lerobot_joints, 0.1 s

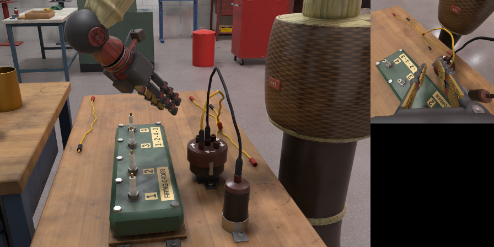R joints -15 62 17 58 -9 88 -22, 578 103 213, -63 -33 -70, -59 78 17, 34. Torso joints 465. Base. Camera 803 908 512, -30 -87 -39, -95 32 0
{"j1.pos": -14.9, "j2.pos": 62.0, "j3.pos": 16.8, "j4.pos": 57.6, "j5.pos": -8.7, "j6.pos": 88.1, "j7.pos": -22.4, "grip.pos": 26, "t1.pos": 465.1, "forward.pos": 0.0, "left.pos": 0.0, "turn_left.pos": 0.0}

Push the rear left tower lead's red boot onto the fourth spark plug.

{"j1.pos": -6.4, "j2.pos": 49.9, "j3.pos": 22.9, "j4.pos": 69.5, "j5.pos": 0.7, "j6.pos": 73.2, "j7.pos": -20.4, "grip.pos": 26, "t1.pos": 465.0, "forward.pos": 0.1, "left.pos": 0.1, "turn_left.pos": 0.0}
